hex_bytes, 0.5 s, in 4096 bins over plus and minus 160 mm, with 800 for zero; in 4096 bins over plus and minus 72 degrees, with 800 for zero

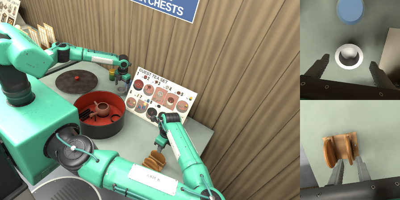R 176 798 554, -1 100 0, 58 0 82, 28. L -79 858 1096, 0 100 0, 82 0 -58, 91. Base. Camera 929, 10 66 75, 99 -15 0

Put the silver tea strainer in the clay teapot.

800800800800800800BE97FA7E69068008008002C3800800800
